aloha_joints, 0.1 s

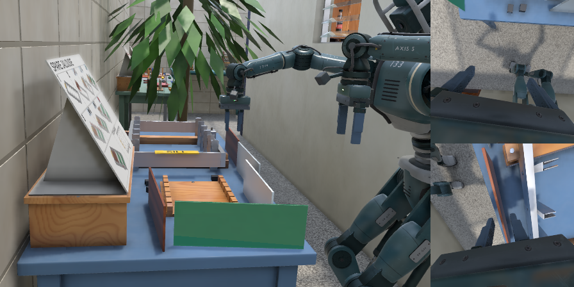R joints 101 23 -116 59 -70 77 -66, 599 -192 119, 0 0 -100, 99 14 0, 34. L joints -14 105 24 122 107 -91 37, 338 361 224, 0 1 -100, 0 -100 -1, 110. Torso joints 368. Base. Camera 661 1382 417, 0 -97 -22, -100 -1 5
[-0.237, 1.837, 0.415, 2.136, 1.873, -1.580, 0.653, 1.00, 1.757, 0.395, -2.024, 1.032, -1.216, 1.341, -1.159, 0.31, 0.368, 0.000, 0.000, 0.000]

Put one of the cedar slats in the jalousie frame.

[-0.237, 1.836, 0.414, 2.135, 1.872, -1.581, 0.652, 1.00, 1.718, 0.421, -2.031, 1.018, -1.235, 1.310, -1.194, 0.31, 0.368, 0.000, 0.000, 0.000]
